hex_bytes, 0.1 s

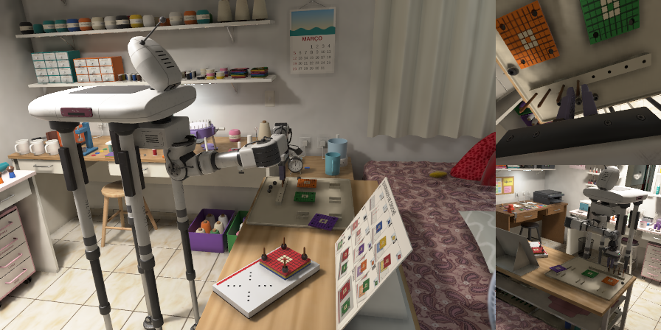R 128 647 1603, 0 100 0, -29 0 -96, 14. Base. Camera 723, -2 34 94, 100 5 0

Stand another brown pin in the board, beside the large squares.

80280080C800800800DF4800800800
